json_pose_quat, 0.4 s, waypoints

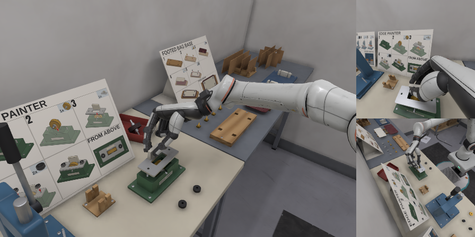R 721 8 124, -5 64 -77, 100 9 1, 6, tips 21 51 177, 34 78 178, 9 80 178, -15 61 80, -31 60 72. Camera 283 455 643, 52 -66 -54, -75 -66 8
{"arm": {"position": [0.721, 0.008, 0.124], "rotation": [0.249, -0.632, -0.696, -0.233], "gripper": 0.006, "thumb": [0.021, 0.051, 0.177], "index": [0.034, 0.078, 0.178], "middle": [0.009, 0.080, 0.178], "ring": [-0.015, 0.061, 0.080], "little": [-0.031, 0.060, 0.072]}}

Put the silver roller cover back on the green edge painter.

{"arm": {"position": [0.722, 0.007, 0.120], "rotation": [0.258, -0.647, -0.678, -0.235], "gripper": 0.000, "thumb": [0.026, 0.077, 0.168], "index": [0.031, 0.063, 0.173], "middle": [0.008, 0.069, 0.172], "ring": [-0.014, 0.061, 0.080]}}
